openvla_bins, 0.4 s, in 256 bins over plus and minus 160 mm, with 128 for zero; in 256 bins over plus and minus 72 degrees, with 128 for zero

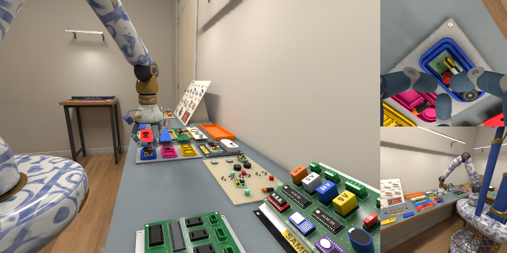R -137 70 596, -1 97 26, -56 -22 80, 16, tips 0 -16 133, 14 8 133, -14 8 133. Base. Camera 265, 2 -97 -26

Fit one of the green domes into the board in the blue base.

192 131 79 128 147 133 32 128 127 128 128 128 128 128 128 128 128 128 128
